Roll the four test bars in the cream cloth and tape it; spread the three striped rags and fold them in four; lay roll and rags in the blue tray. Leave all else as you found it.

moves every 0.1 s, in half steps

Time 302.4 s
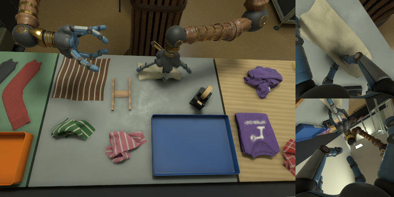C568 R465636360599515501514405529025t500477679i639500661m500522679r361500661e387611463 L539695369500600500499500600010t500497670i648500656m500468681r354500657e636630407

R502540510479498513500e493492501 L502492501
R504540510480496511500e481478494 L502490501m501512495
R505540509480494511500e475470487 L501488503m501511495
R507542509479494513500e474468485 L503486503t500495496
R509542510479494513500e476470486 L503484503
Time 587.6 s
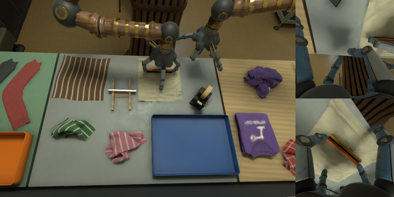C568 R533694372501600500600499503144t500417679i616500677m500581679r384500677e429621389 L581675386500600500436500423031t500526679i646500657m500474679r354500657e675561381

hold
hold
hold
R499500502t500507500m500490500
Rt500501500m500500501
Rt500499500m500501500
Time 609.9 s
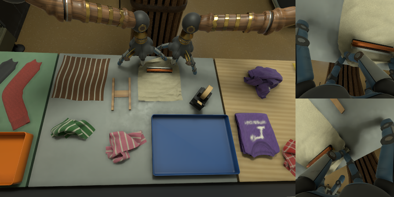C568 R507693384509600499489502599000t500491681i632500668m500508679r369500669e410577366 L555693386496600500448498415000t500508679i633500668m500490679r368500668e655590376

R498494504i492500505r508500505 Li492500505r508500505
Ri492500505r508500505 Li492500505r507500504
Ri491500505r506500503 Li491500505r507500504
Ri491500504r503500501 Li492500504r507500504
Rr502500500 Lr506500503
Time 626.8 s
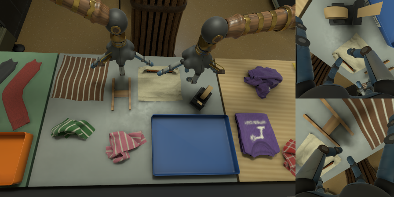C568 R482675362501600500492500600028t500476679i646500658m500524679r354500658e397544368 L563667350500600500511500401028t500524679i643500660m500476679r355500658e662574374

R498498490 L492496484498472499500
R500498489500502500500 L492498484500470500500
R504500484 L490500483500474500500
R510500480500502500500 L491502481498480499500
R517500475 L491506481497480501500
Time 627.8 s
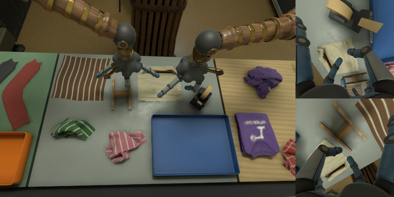C568 R490676346500600500495500600028t500476679i646500658m500524679r354500658e405545361 L558671339501600500554500416028t500524679i643500660m500476679r355500658e655584373

R538508461 L494522493500484500500
R544514457498502499500 L495530496
R549522455498504499500 L497536497497498501500
R553530457 L497542497497498501500
R545532465498504499500 L498542499500496500500
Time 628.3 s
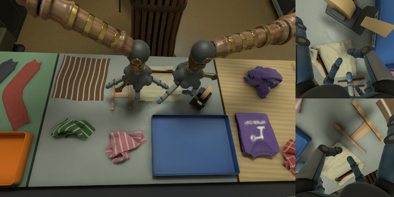C568 R503682335500600500498500600028t500476679i646500658m500524679r354500658e417552354 L557681338500600500560500420028t500524679i643500660m500476679r355500658e652589374

R534530475 L498540499500496500500
R521528487 L499536497
R512528496 L499534497
R506528500 L499532497
R506528502 L502528496
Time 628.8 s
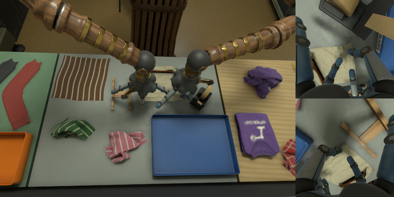C568 R507691332500600500499500600028t500476679i646500658m500524679r354500658e424559352 L557691336501600500561500421028t500524679i643500660m500476679r355500658e650594375

R504524502 L502522496
R502516501 L501516498
R501508503 L500508500
hold
R499498502
hold
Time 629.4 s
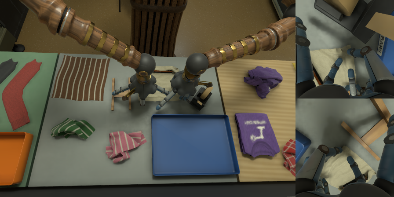C568 R508694331501600499499501600028t500476679i646500658m500524679r354500658e425563353 L557694335500600500561500421028t500524679i643500660m500476679r355500658e649596376

R499500502 L501500503
R500506504 L502506501
R500512506 L500512500
R499514508 L500514500
R499514508 L501514498
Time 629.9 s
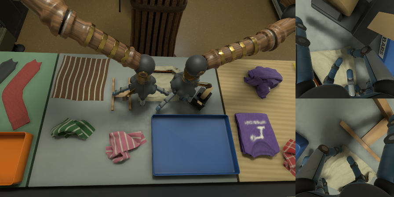C568 R508696332501600500499500600028t500476679i646500658m500524679r354500658e425564353 L557696335501600500561500421028t500524679i643500660m500476679r355500658e648597376

L500508500
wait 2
Rm500501501
Rt500502500m500499501 Lt500498501i503500498m500502501
R500500504t500505500m500496500 L498500504t500496500m500504500
R499500508 L497500507t500495500m500504500
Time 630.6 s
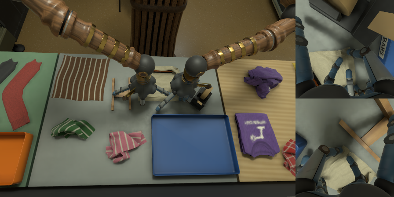C568 R508697333501600500499500600023t500478679i646500658m500521678r354500658e425565353 L557697335501600500561500421023t500521679i645500659m500479679r355500658e648597376

R499502508t500505500m500496500e508500497 L497502507t500495500m500505500
R499500508t500505500m500497501 L497500507t500496500m500504500
R501500509m500497501 L496500509t500496500m500504500
R501500509t500504500m500496501 L494502508t500496500m500504500
R500500511t500504500m500496500 L494500508t500496501m500504501
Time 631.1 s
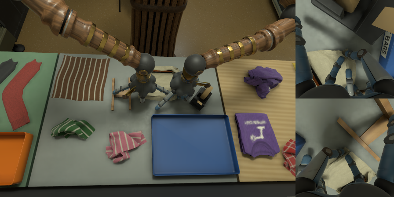C568 R508697335501600499499501600008t500486679i646500658m500514678r354500658e425564353 L556697336501600500561500421008t500513678i646500657m500486678r355500658e648597376

R500500511t500505500m500496500 L494500508t500496501m500503501
R501500509t500505500m500496500 L497500507t500496500m500504500
R499500508t500504500m500496501 L497502507t500495500m500505500
Rt500505500m500496500 L498502506t500495500
Rt500506499m500494502 Lt500499500m500504501
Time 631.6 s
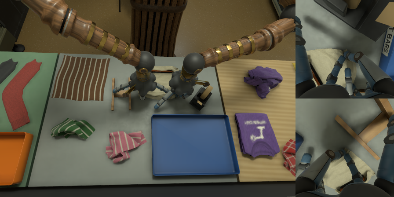C568 R508697336501600499499501600000t500490680i646500658m500509680r354500658e425564353 L555697338500600500561500421000t500509680i646500657m500490680r355500658e647598376

Rt500503499m500494501 Lt500489493i497500503m500516491r501500501
Rt500514492i497500503m500483490r502500501 Lt500478486i493500506m500529480r505500504
R499504502t500525485i492500506m500471480r505500504 L501502503t500471481i492500506m500537471r509500507
R500488506t500531479m500462470r508500506 L501486507i492500506m500536472r508500507
R500464511t500527481i492500506m500464472r508500506 L503466514i492500506r508500506
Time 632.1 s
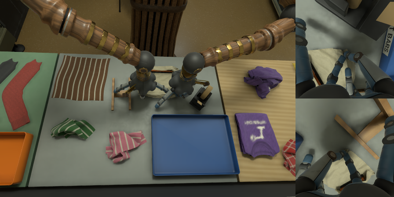C568 R508697337501600500499500600000t500493680i640500662m500504680r358500661e425564353 L555697338500600500561500421000t500509680i638500664m500492680r361500664e648598376

R500448515499500497500t500526482i492500506r508500506 L500452520i492500505r508500506
R499446519500500494500i492500505r508500505 L500450522i492500505r508500505
R498456521501500492500i492500505m500463472r508500505 L499456519i492500505r508500505
R498466514i492500505r508500505 L498464514i492500505r506500504
R499480508t500507496i493500504m500492493r507500504 L501478509i491500505r507500504
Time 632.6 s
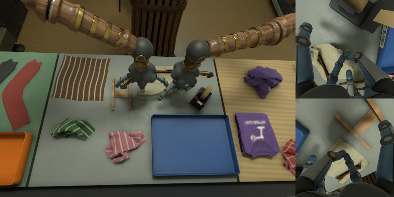C568 R508684341505600499499501600000t500493680i629500670m500506681r370500669e418557355 L555685343500600500561500421000t500509680i627500671m500492680r373500672e652594376

Ri499500501r502500501 Li491500504r504500502
Rt500507495i506500497m500491492r496500498 Li493500503
R501500503t500508495i495500503m500488492r505500503 L499500502r502500501
Rt500508494i491500505m500486491r509500504 Lr503500501
Rt500506496i491500505m500488493r509500505
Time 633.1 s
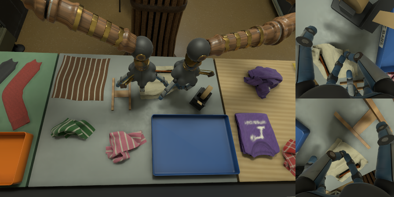C568 R508683341505600500499500600000t500494679i622500674m500508680r378500674e417556355 L555683343500600500561500421000t500509680i616500676m500492680r379500675e652593376

Rt500502498i492500504m500495497r509500504 Lr503500501
Rt500502498i499500500r500500501 Lr504500501
Rt500501498i504500498m500496497r496500498
R499500497t500495500i512500493m500503499r487500494 Lr502500501
R498502495499498502500t500484501i518500489m500514500r483500490
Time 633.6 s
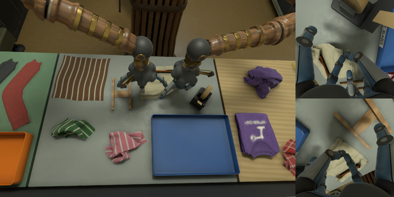C568 R507683341505600500499500600000t500491678i622500674m500508679r378500674e417556355 L555683343500600500561500421000t500509680i616500677m500492680r385500677e652593376

R497504492500496504500t500485500i519500487m500521501r484500489
R497506492500494504500t500485500i518500487m500518501r485500489 L502498501
R499508493500494504500i511500492r488500490 L504498502
R500510494498494506500t500496500i506500495m500503500e525496487
R502514494498492504500e522502490 L501500503499500502500
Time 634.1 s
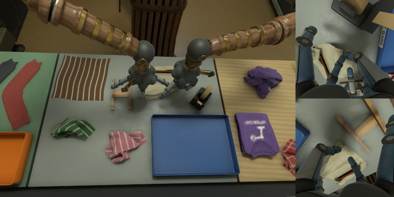C568 R507685338501600500494500600037t500472678i646500658m500528679r356500659e422556353 L556683343500600500561500421000t500509680i616500677m500492680r385500677e652593376

R502518496499490502500t500501500e513508495 L502502501
R503524499500490500500i503500497 L504504500499500502500
R503526497500490500500m500499500r499500500 L504504500500500504500
R504524500500490500500 L503504499
R504522500498490499500m500499500 L503504499498500504500
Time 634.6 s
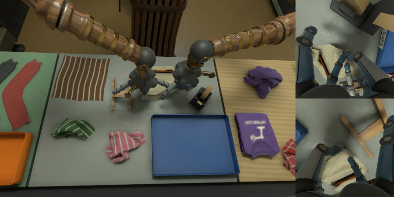C568 R508692337500600500485500599035t500473678i644500660m500528679r353500657e425559352 L557685343498600500561501421000t500509680i616500677m500492680r385500677e654594378

R504520502498488499500 L502504501
R504516502500488500500 L502506501500500504500
R506514500500488500500 L501506498
R506512500500488500500 L501506498
R504508502498490499500 L500506500498500504500
